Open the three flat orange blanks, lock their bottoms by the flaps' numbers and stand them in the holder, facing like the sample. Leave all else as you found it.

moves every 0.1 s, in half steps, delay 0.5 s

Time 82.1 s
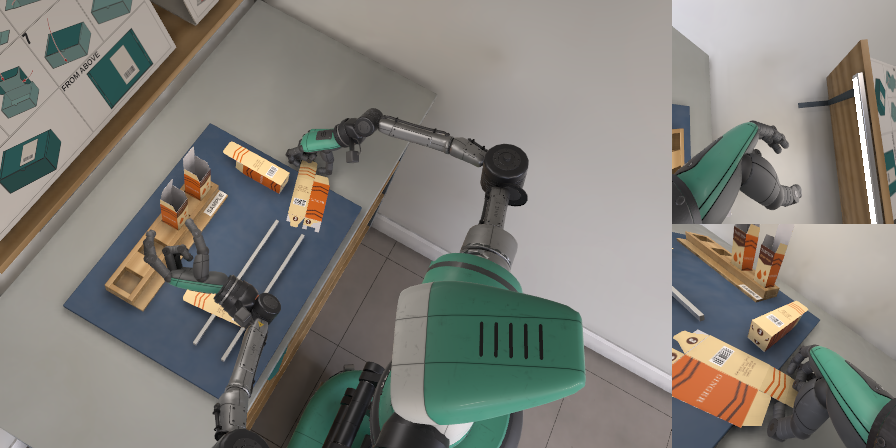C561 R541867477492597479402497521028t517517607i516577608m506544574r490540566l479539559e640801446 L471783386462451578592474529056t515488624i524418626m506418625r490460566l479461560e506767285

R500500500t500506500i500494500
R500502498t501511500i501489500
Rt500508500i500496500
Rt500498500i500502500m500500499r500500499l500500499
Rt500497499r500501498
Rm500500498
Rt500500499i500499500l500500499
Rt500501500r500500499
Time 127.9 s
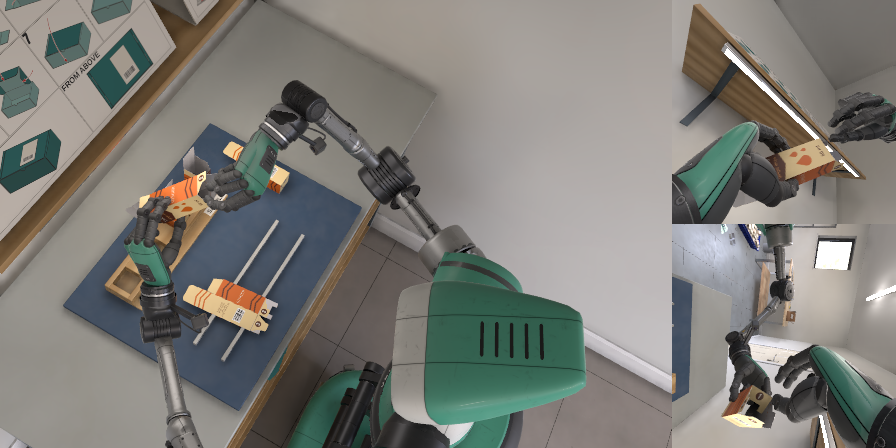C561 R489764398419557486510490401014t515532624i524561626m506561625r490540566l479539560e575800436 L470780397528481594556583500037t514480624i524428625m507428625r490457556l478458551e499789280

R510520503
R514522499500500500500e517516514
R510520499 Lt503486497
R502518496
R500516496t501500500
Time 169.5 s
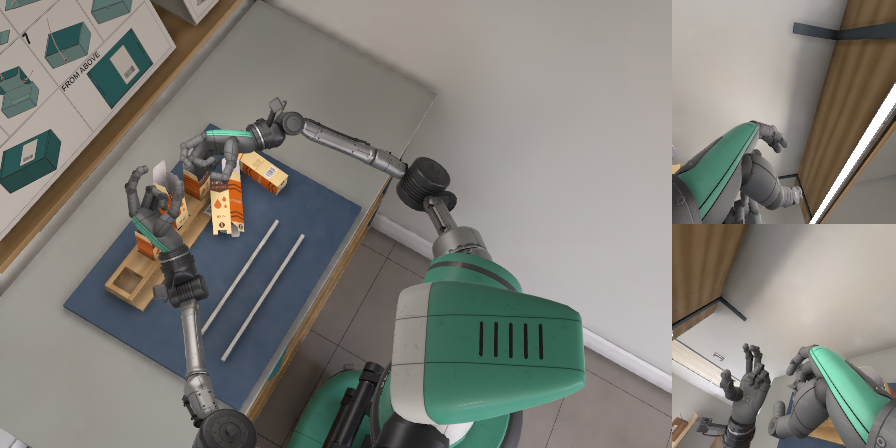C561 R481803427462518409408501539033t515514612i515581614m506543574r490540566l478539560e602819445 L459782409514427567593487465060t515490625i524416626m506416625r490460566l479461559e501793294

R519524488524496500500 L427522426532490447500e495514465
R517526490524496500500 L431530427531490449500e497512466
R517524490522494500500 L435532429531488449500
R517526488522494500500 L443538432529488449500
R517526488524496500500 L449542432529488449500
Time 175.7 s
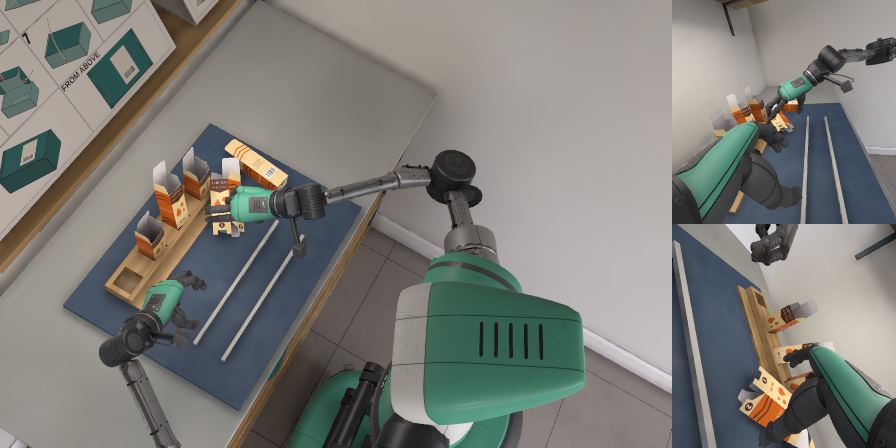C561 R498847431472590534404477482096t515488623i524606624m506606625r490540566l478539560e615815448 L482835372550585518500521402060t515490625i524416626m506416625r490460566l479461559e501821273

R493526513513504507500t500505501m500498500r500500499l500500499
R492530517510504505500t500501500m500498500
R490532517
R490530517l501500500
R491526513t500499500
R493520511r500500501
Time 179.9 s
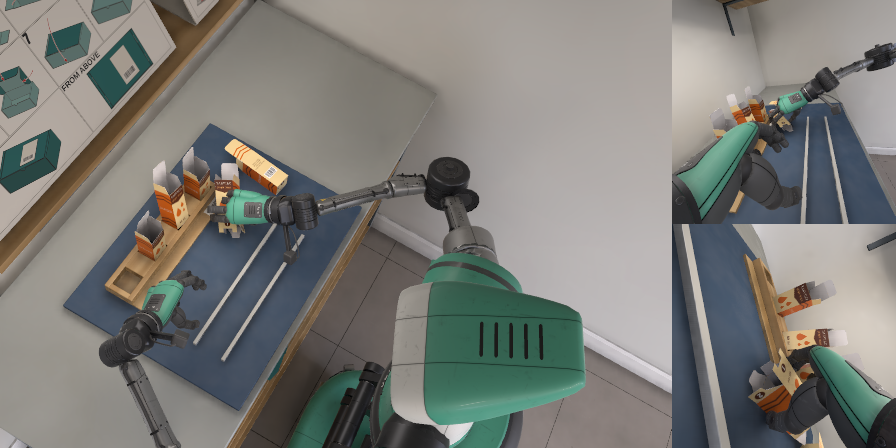C561 R495860439470584545405475484058t514510625i523584626m506583625r491540565l479539559e614820446 L482835372550585518500521402060t515490625i524416626m506416625r490460566l479461559e501821273

hold
R504498498486498497500t501503500i500497500m500497500
R506498499475494493500t500505500i500496500m500495500
R506498499471494493500i500496500
R504498498474494495500t501501500i500499500m501500500
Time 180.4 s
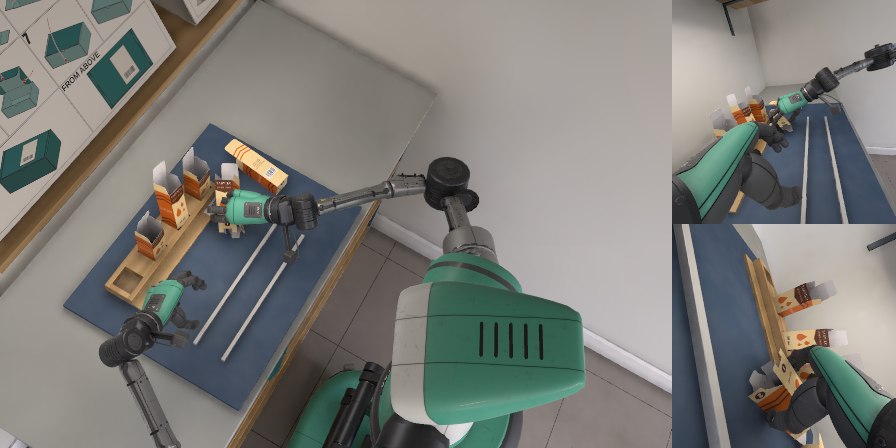C561 R495860439470584545405475484057t515511624i523583626m506583625r491540566l478539559e614820446 L482835372550585518500521402060t515490625i524416626m506416625r490460566l479461559e501821273

R502498498484496496500t501504500i500498500m500498500r499500498l501500499e502486504
Ri500498500l501500497
Rt500504500r500500497
Rt500504500i500497500m500498500 L500498500
Rt500502500r500501498l500501499
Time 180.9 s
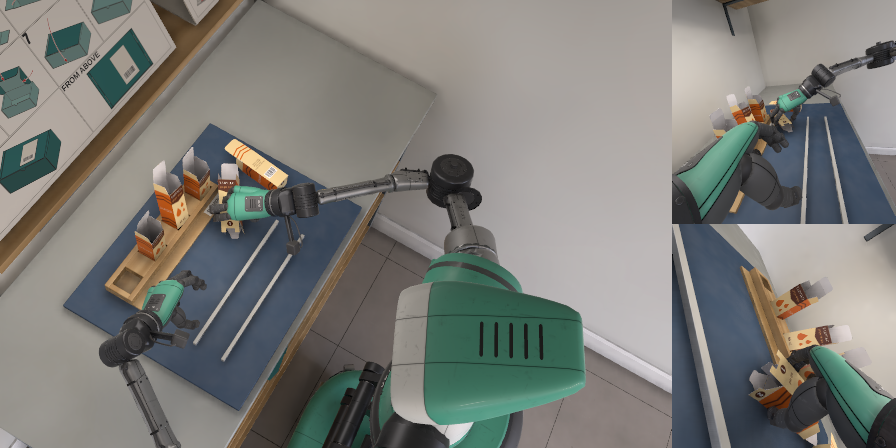C561 R496860437472591529404476484049t515515625i523579626m506579625r491540566l478539559e615818447 L482835372550585518500521402060t515490625i524416626m506416625r490460566l479461559e501821273

hold
Rt500501500i500498500m500498500r500501500
Rr500500501l500500501
hold
Rr500500502l500499502
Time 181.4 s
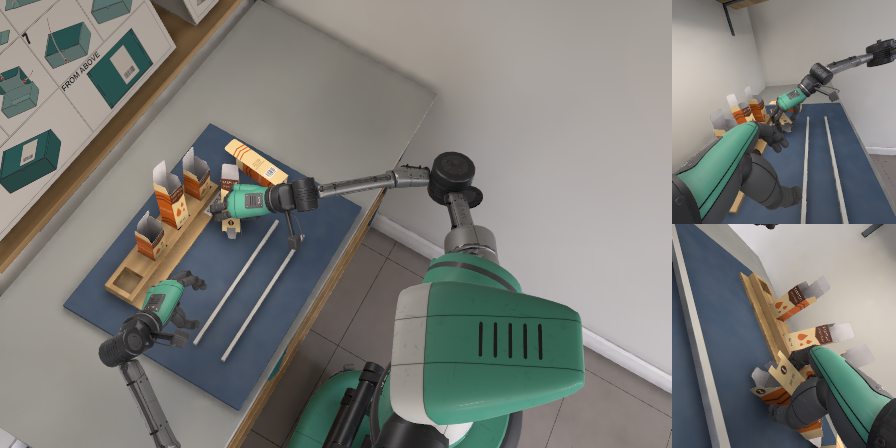C561 R496860437473593525404476484042t515519625i523576626m506576625r490540562l479540556e616816448 L482835372550585518500521402060t515490625i524416626m506416625r490460566l479461559e501821273

hold
hold
Rt500503500m500499500
Rt500508498i500496499m500496499
Rt501513498i500494499m500494499r500500497l501501498
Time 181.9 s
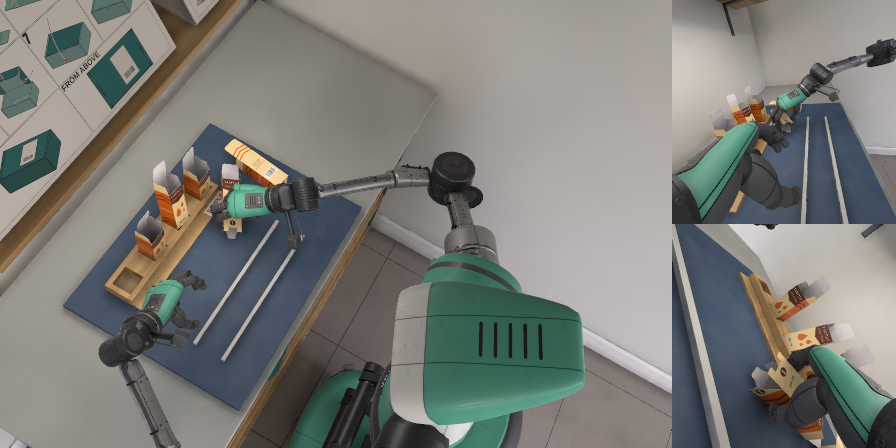C561 R496860437473593525404476484041t515519625i523575626m506575625r490541563l478540557e616816448 L482835372550585518500521402060t515490625i524416626m506416625r490460566l479461559e501821273

Rt501514497i500493499m500493498
Rt501515497i499492498m500493498r500500497l501501498
R500498498m500493498r500500497l500500498
R500496498l500500498
R500494496r500500497l500500498
R501492492
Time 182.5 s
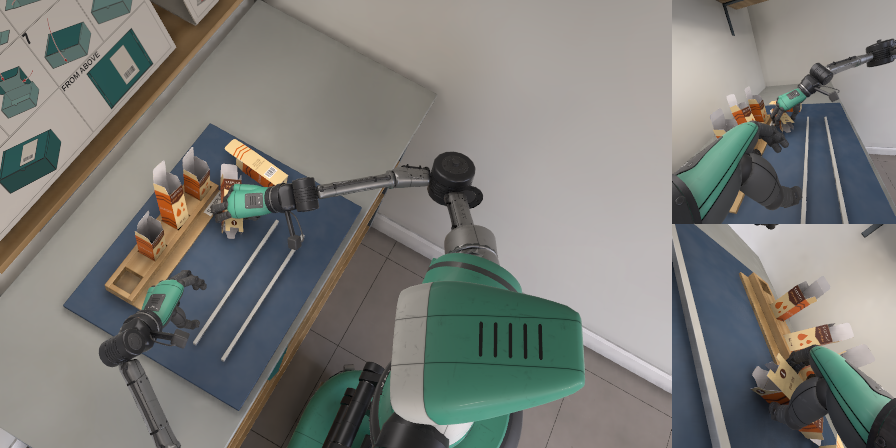C561 R496860437473593525404476484038t515521624i524574626m506574625r490541562l479540557e616816448 L482835372550585518500521402060t515490625i524416626m506416625r490460566l479461559e501821273

R502488482r500501498l500501498
R503484474
R503480466
R504476460r499501499l500501499
R504474462
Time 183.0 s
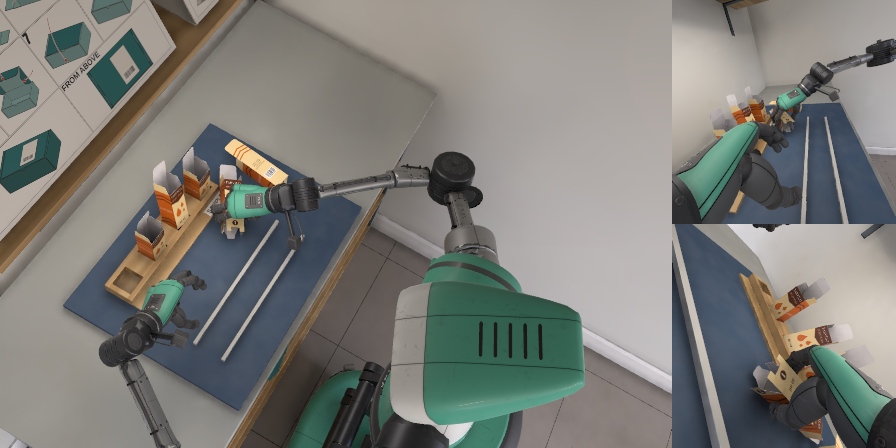C561 R496859437473593525404476484037t515521624i523574625m506573625r490541558l479540553e615816448 L482835372550585518500521402060t515490625i524416626m506416625r490460566l479461559e501821273

R503476470
R502486482
hold
hold
hold
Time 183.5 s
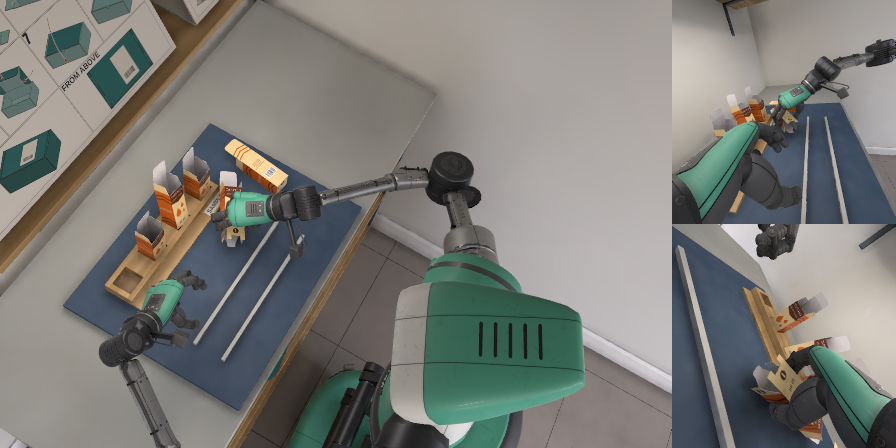C561 R497854429473593525404476484037t515521624i523574625m506573625r490542557l478542551e614816448 L482835372550585518500521402060t515490625i524416626m506416625r490460566l479461559e501821273

R502498500
hold
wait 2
R512484485
R524466464500498500500
R537456431504480496500
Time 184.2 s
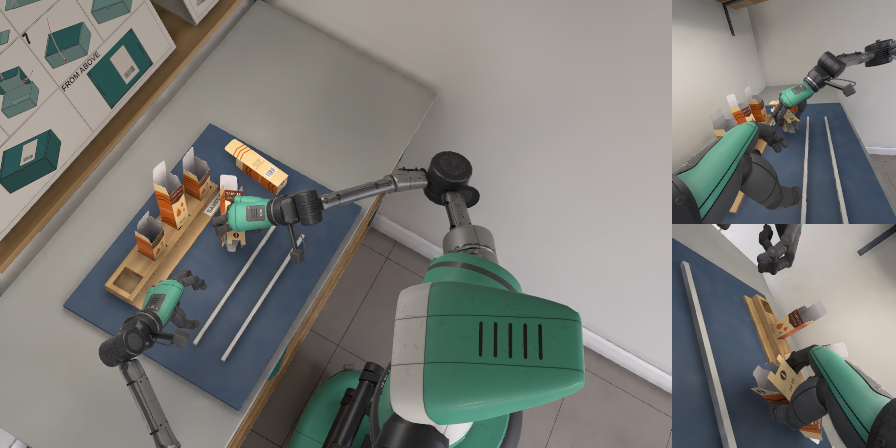C561 R497852426473593525404476484037t515521624i523574625m506573625r490542556l478542551e613816448 L482835372550585518500521402060t515490625i524416626m506416625r490460566l479461559e501821273

R544458406511460491500
R545466398513446487500
R542476400514442485500
R540484408514440485500
R537490413514438485500
R532496425514438485500
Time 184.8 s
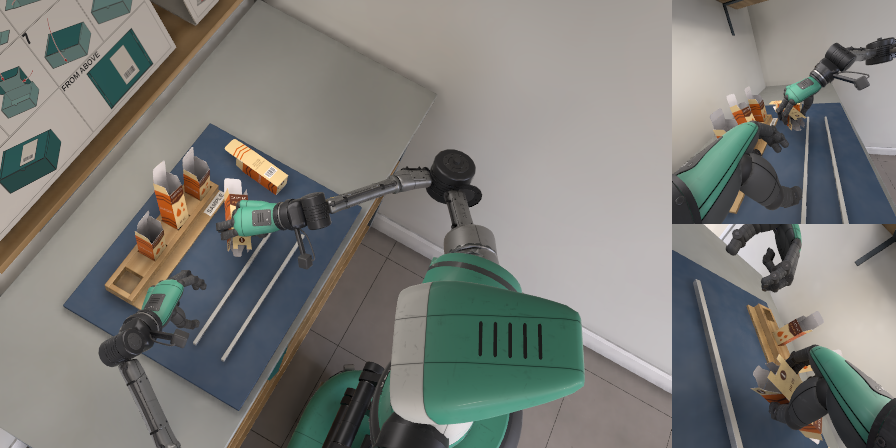C561 R503845416472593524406478475037t515521624i523574625m506573625r490542556l478542551e615813448 L482835372550585518500521402060t515490625i524416626m506416625r490460566l479461559e501821273

R529502433513438487500e456496494
R524510442513440487500
R519514452516440486500
R512518463516440486500
R503524474514440485500
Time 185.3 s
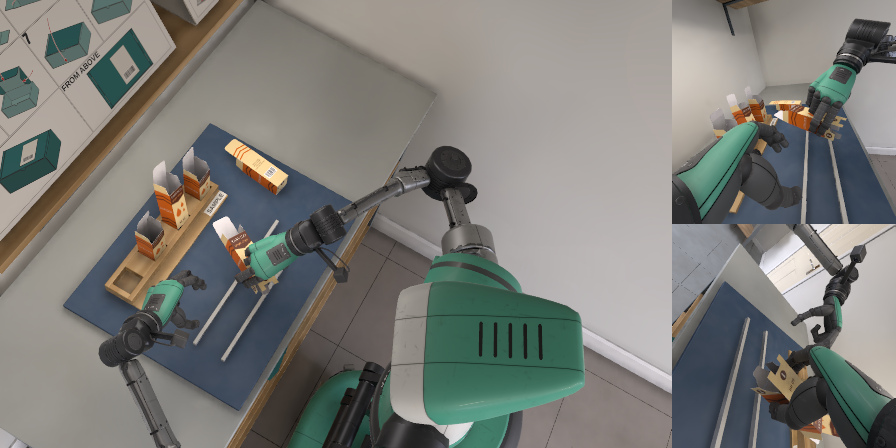C561 R513840391472593522430495429037t515521624i523574625m506573625r490542556l478542551e608812448 L482835372550585518500521402060t515490625i524416626m506416625r490460566l479461559e501821273

R487530485511446487500
R471532491511454489500
R452532495507472495500
R440528498t502515497i500492499r500501499
R452520501
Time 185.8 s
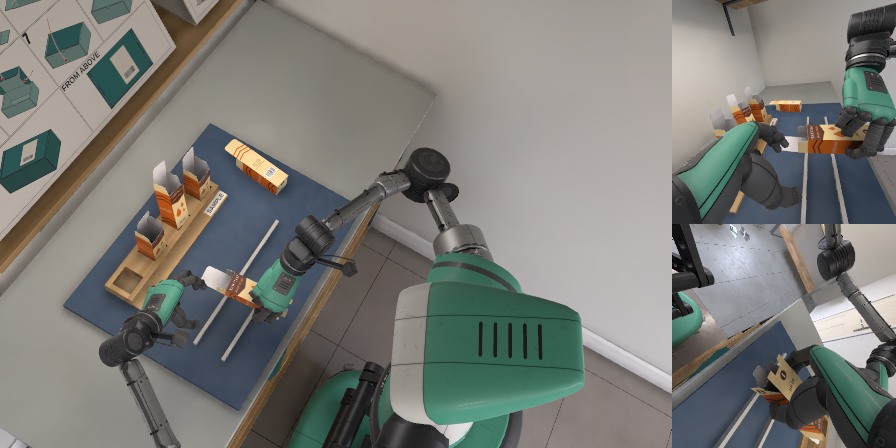C561 R518843379472594519473511404037t515521624i523574625m506573625r490542556l478542551e597813446 L482835372550585518500521402060t515490625i524416626m506416625r490460566l479461559e501821273

R472508501
hold
R498500500
hold
hold
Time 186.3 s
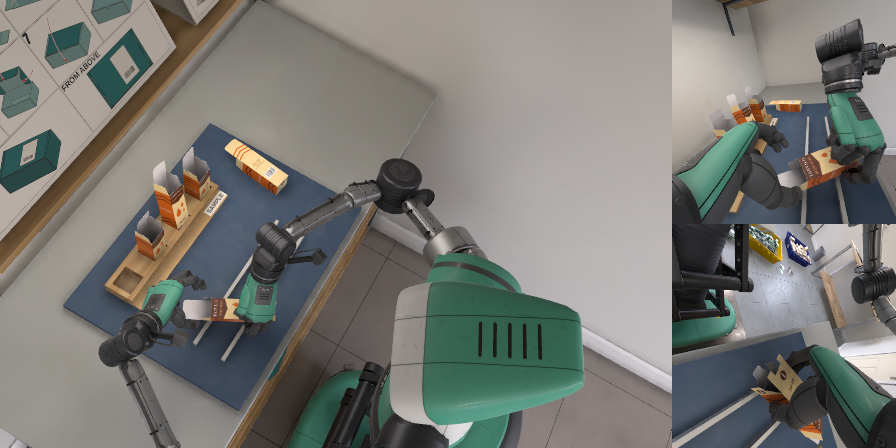C561 R509851376474595516507519402037t515521624i524574625m506573625r490542556l478542551e583816439 L482835372550585518500521402060t515490625i524416626m506416625r490460566l479461559e501821273

hold
L514512501t500499500i500501500m500501500
L528526503502498500500t501493500i500503500m500504500r500500499l500500499e506512483
L534534503t500499500i500501500m500501500r500499500l501500500
L532532505504500500500t500493499i500504500m500504499r500499499l500500499
L527534507t500502500i500500499m500499500r500500501l500500501
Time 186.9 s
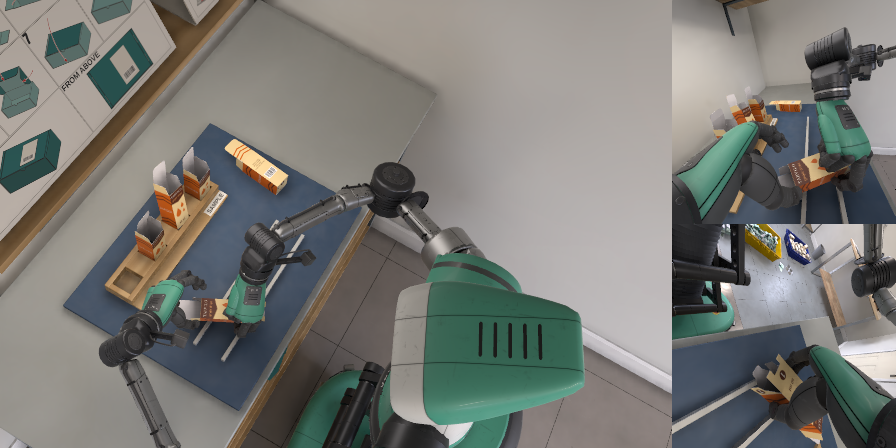C561 R505852376474595516506519402037t516521624i524574625m506573625r490543556l478542551e581817438 L482835372550585518500521402060t515490625i524416626m506416625r490460566l479461559e501821273

L521532508i500499500m500499500
L517528506i500498500
L514518503
L508510501
hold
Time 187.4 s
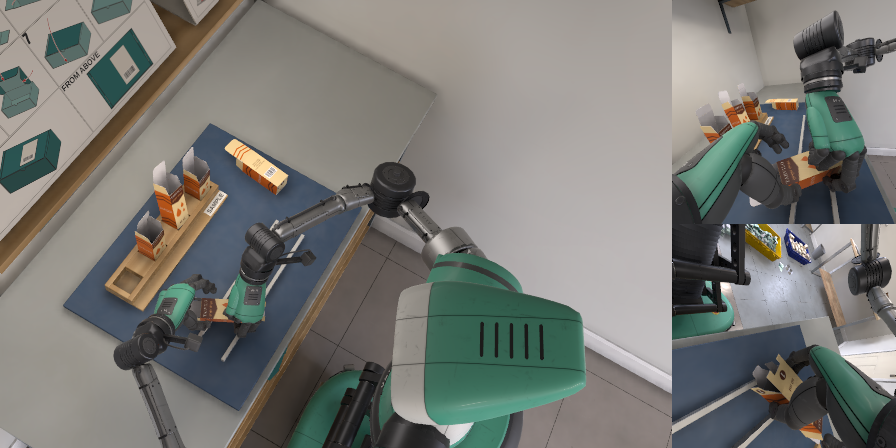C561 R505852376474595516506519402037t516521624i524574625m506573625r490543556l478542551e581817438 L488841373550584520500523403053t515486625i524418626m506419625r490459565l479461559e503825270

hold
hold
hold
Lt500494500i500506500m500506500
Lt500489500i500511500m500511500
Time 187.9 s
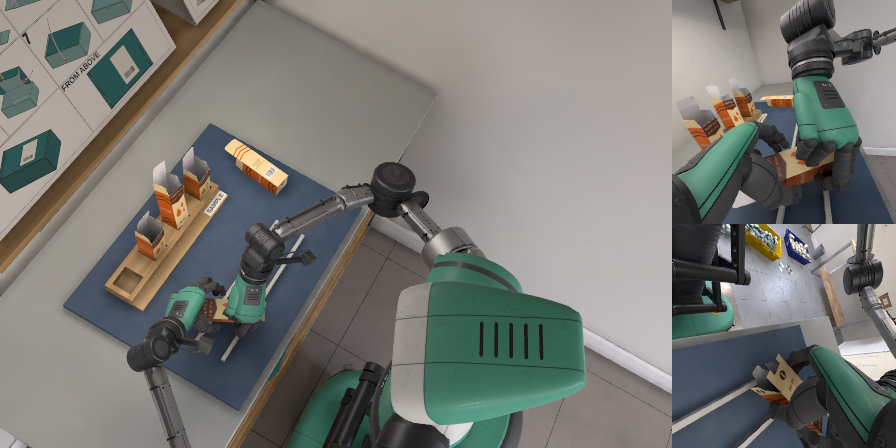C561 R505852376474595516506519402037t516521624i524574625m506573625r490543556l478542551e581817438 L492847374550584520500523403056t515488625i524417625m506418625r490460566l478461560e504828269

Lt500496500i500502500m500501500r500500499
Rt503515497i498492499 Lt501490498i500504499m500504499r500500498l501499498
Lt500501500i500504500m500504500r499500500l501500500
Lt500495499i500504500m500504499r499500500l501500500
Lt501488497i499506499m500506498r500499498l500500498
Lt501479495i499508498m499508497r500500497
Lt501481496r500500497l501500497
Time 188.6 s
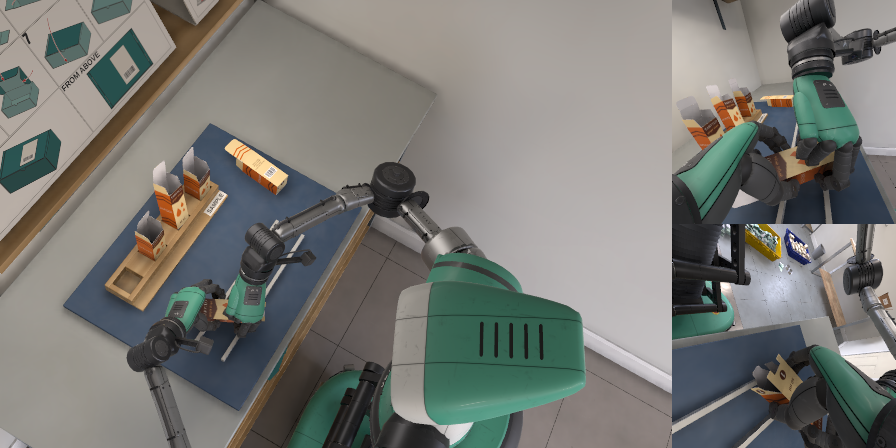C561 R505852376474595516506519402037t516521624i524574625m506573625r490543556l478542551e581817438 L492847374550584520500523403043t515481625i524424625m506423625r490460566l479461560e504828269

Lt501481496i499510499m500510498r500500497l501499498
Lr500500497l501499498
Lr500500497l500500498
Rt501514497i500492499 Lt502482496i499510498r500499497l500500498
hold
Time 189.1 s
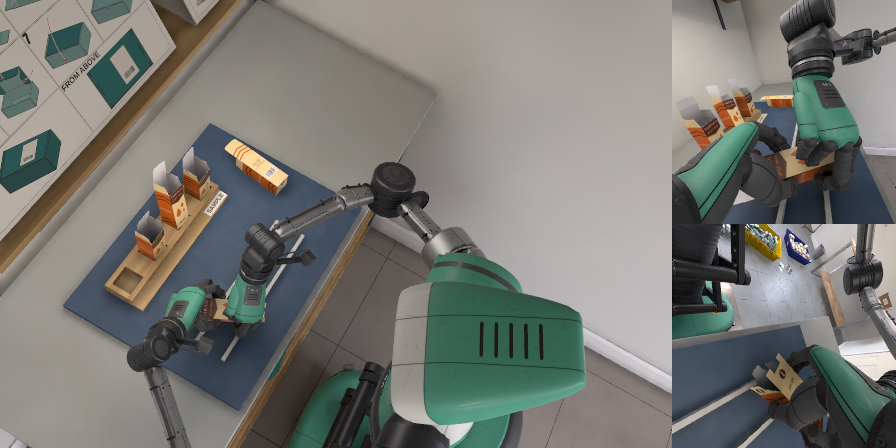C561 R505852376474595516506519402037t516521624i523574625m506573625r490543556l478542551e581817438 L492847374550584520500523403037t515478624i524426625m506426625r490460564l479461557e504828269

Lt501484496i499508498m499509497r500499498l500499498
Lt501485497m499508498r500499498
Ll500499498
Lt501484497r500499499
Rt501513498i499493499
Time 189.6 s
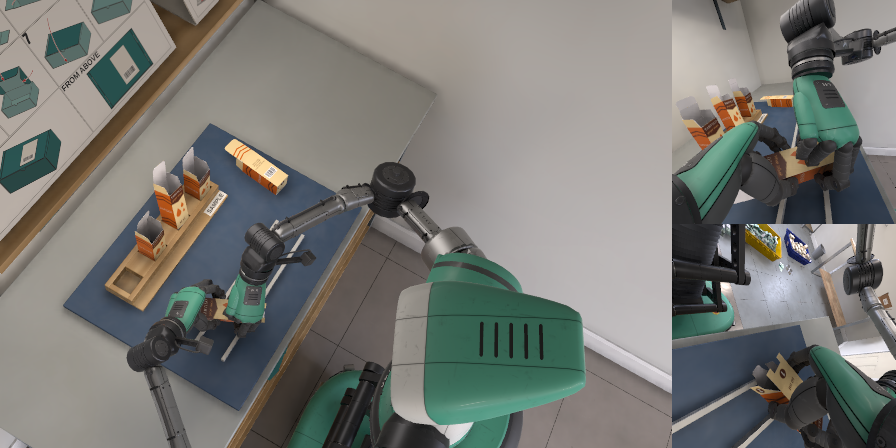C561 R505852376474595516506519402037t517521624i524574626m506573625r490543556l478542551e581817438 L492847374550584520500523403037t515478624i524426626m507426625r490459559l479460553e504828269

Lt501483496r499499499
hold
Rt500507499i500497500m500497500
Rt500500499i501500500m500500501
Rt500499500i500501500m500501500
Rt500499500i500502500m500501499
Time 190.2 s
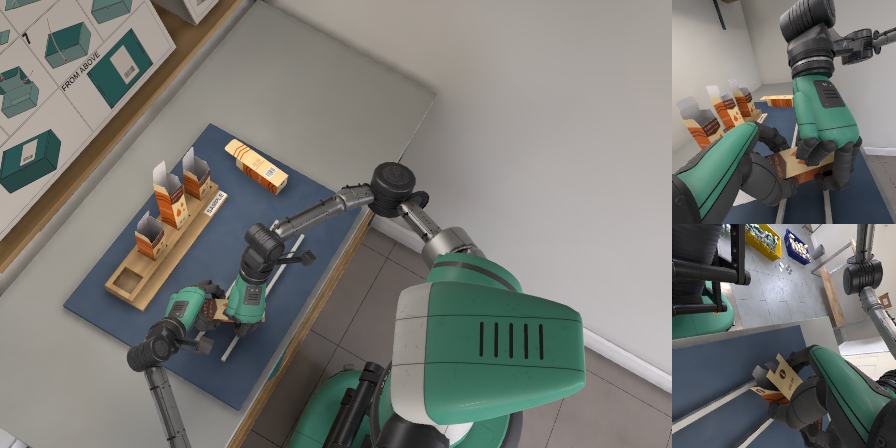C561 R505852376474595516506519402037t516521624i524574626m506573625r490543556l478542551e581817438 L492847374550584520500523403037t515479624i523427625m506426625r490458556l478459551e504828269

Rt500498500i500502500m500502499
Rt500498500i500503500m500503500
Rt500493500i500507500m500508501r500499504l501498502
Rm500506501l500499503
Rt499495500i500503500m500504500r500498507l501498505
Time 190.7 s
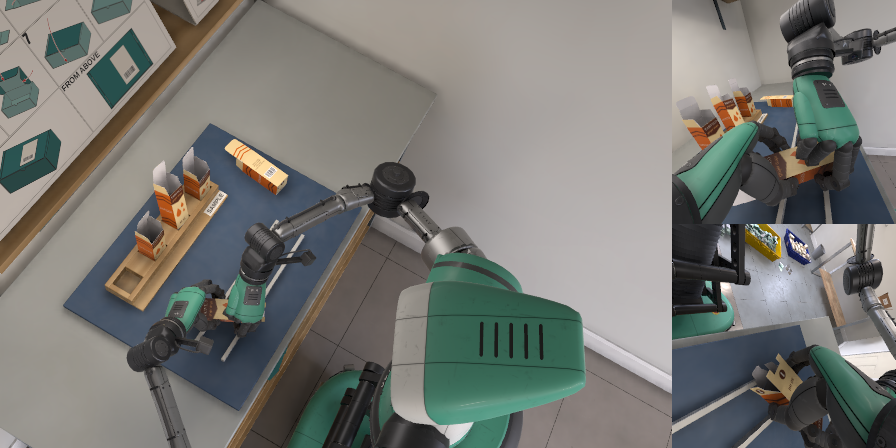C561 R505852376474595516506519402040t516519624i524575626m506574626r490543556l478542551e581817438 L492847374550584520500523403037t515478624i523426625m506426625r489457556l478459551e504828269

Rl500499504
Rr500501503
Rr500500502l500500502
R502498498r500500502
R502494498l501500502
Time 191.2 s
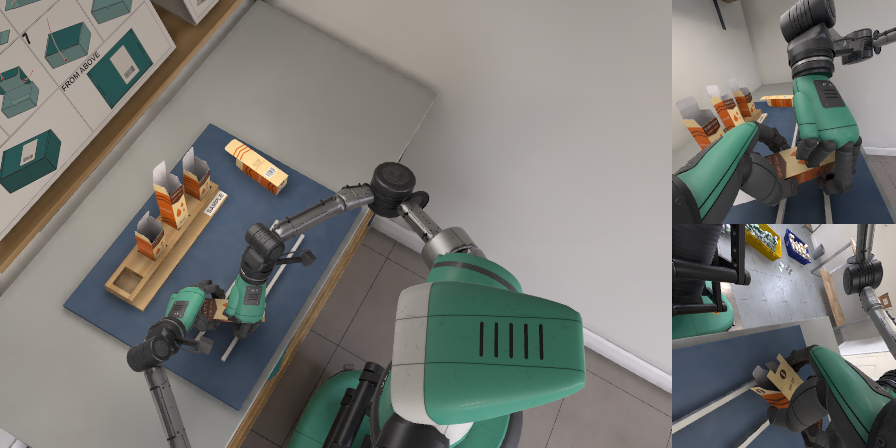C561 R505852376474595516506519402053t516513625i524582626m506581626r490542559l478541553e581817438 L492847374550584520500523403037t515478624i523426625m506426625r489457556l478459551e504828269

R504488498r500499501
R506478497r500499501
R509466495l500499501
R513454493
R515450491
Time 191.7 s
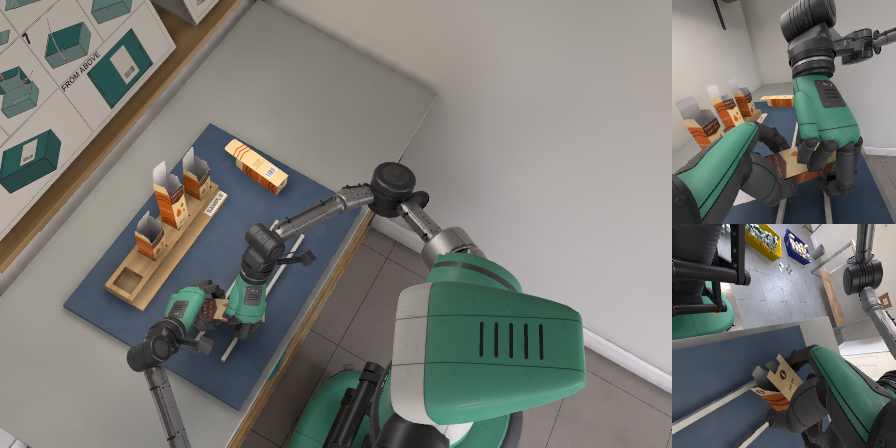C561 R505852376474595516506519402056t515511625i524582626m507582625r490541565l478540558e581817438 L492847374550584520500523403037t515478624i523426625m506426625r489457556l478459551e504828269

R513454491
R509466493e494480501
hold
hold
hold
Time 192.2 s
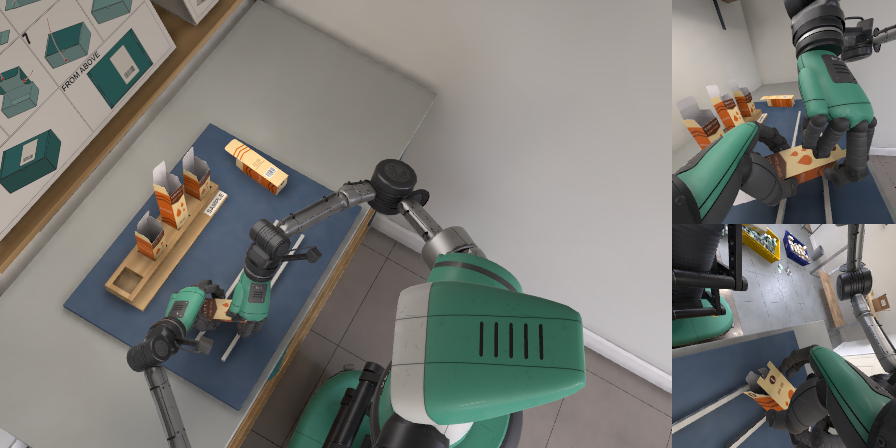C561 R508843375473595516506519402056t515511625i524582626m507582625r490540566l478539560e580813438 L492847374550584520500523403037t515478624i523426625m506426625r489457556l478459551e504828269

hold
hold
R499482492492504501500t500505500i500495500m500494500
R495462485483512504500t500511500i500490500m500489500
R492444481469522507500t500512500i500488500m500488500
R488430483459528510500t500511500i500487500m500488500
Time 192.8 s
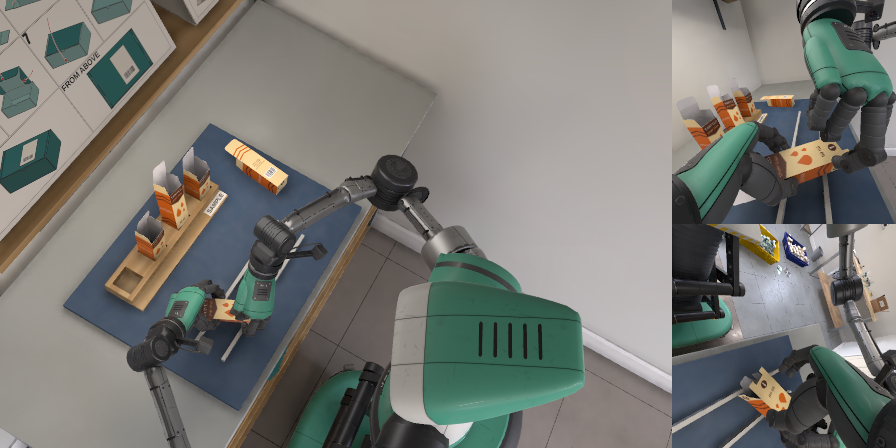C561 R509838374474595516506519402056t515511625i524582626m507582625r490540566l478539560e580811439 L492847374550584520500523403037t515478624i523426625m506426625r489457556l478459551e504829269

R486422495453530509500t500510500i500493500m500489500 L500496500
R487418509451530509500t500509500i500492500m500494500 L500488500500498500500
R489414527449530509500t500504500m500496500e550504521 L498474500499494494500t500484496
R490410539449530507500t500501499i499496499m500498499 L494460499497488486500
R491408549449530507500t500502500m500499500 L492446501496482478500
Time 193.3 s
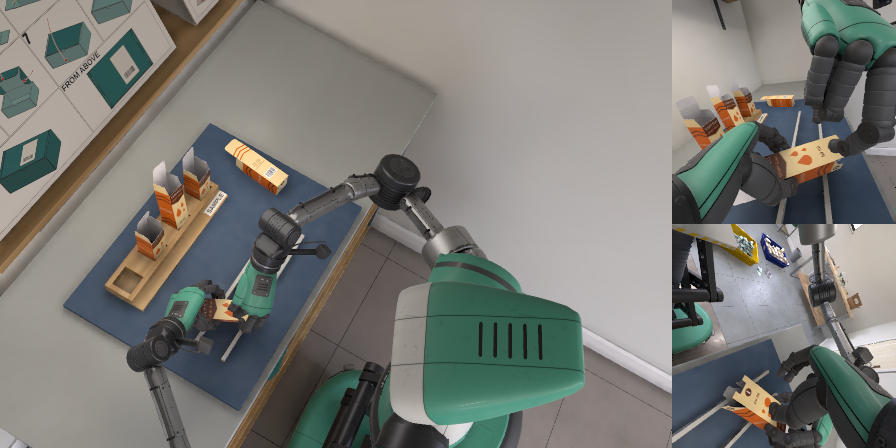C561 R508830370471596504495503400034t515522625i524571626m506571625r490540566l478539560e581811439 L492847374550584520500523403037t515478624i523426625m506426625r489457556l478459551e504829269

R488410555447528507500 L489436505497478472500
R488410561447528507500t500501500 L487430507495474467500t501483496m500509497e492476495
R485410565447526507500 L485430507495474467500e493474491
R483412567447526507500 L481430506495474467500
R479416564447524507500 L479432504495474467500
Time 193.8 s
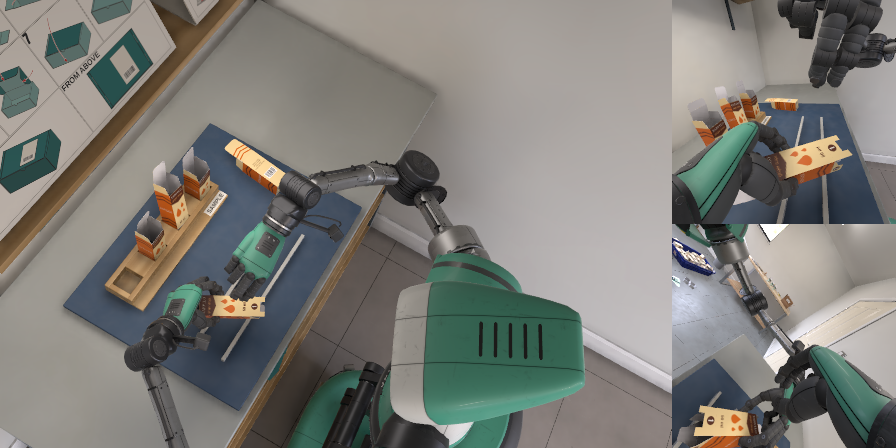C561 R504807374461588472470459414015t515531624i524561625m506561625r490540566l478539560e592813444 L491841374554581522507522403037t514478624i523426625m506426625r489457556l478459551e504827268

R474420558447522509500e510512499 L477430506495472467500
R469430547449520509500e502510498 L473428505495470465500
R473458525465514506500 L467422505494468461500
R479488506484508502500 L464418502494466459500
R488502497 L468424501496470463500
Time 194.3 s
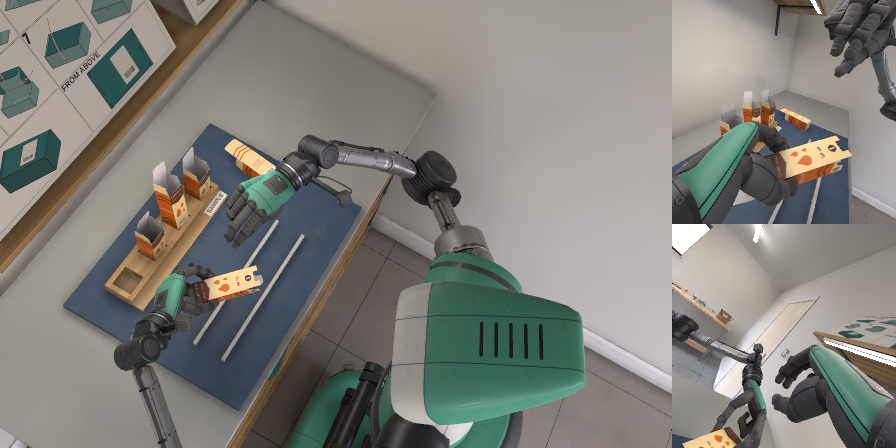C561 R500783390446565447457424452014t515532624i523561625m507561626r490540566l478539560e602815446 L488823376569564533534511407037t514478624i523427625m506426625r489457556l478459551e502822267

R494502495 L474438497497478474500t502482496i499509498
L484458496497488486500
L492476495
hold
hold
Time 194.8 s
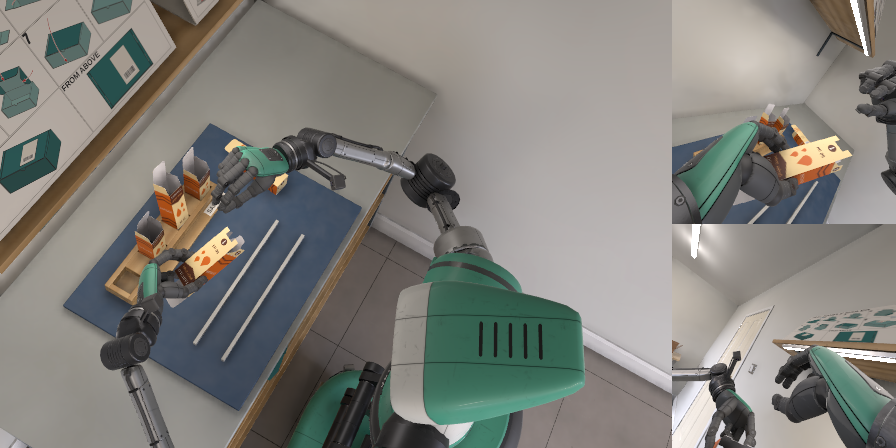C561 R493771397436544437456412483014t515532624i523561625m507561626r490540566l478539560e602817446 L480800378575540553561489422037t514478624i523427625m506426625r489457556l478459551e500813267

hold
hold
hold
R500514498502498496500
R499530494505498492500
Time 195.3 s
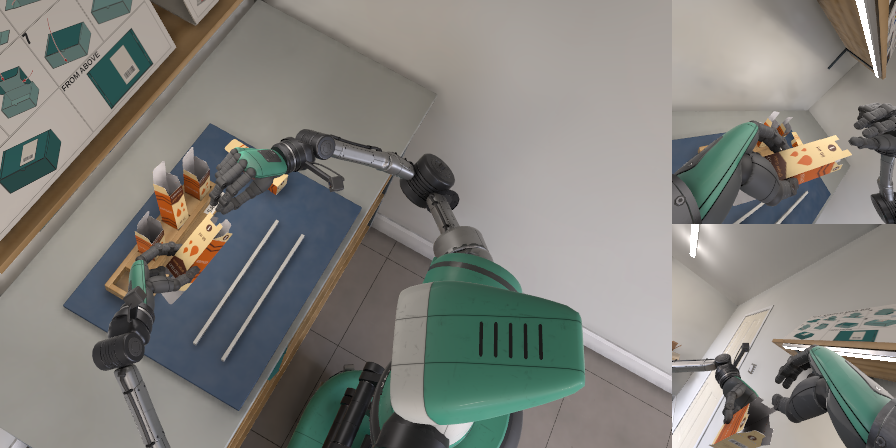C561 R493771397436544437456412483014t515532624i523561625m507561626r490540566l478539560e602817446 L477794377574536556564484425037t515478624i523427625m506427625r489457556l478459551e499810267

R493536485505498492500
R490534479
R497532488 L500498500
R508528501
R517522508
R517520508
R512516505
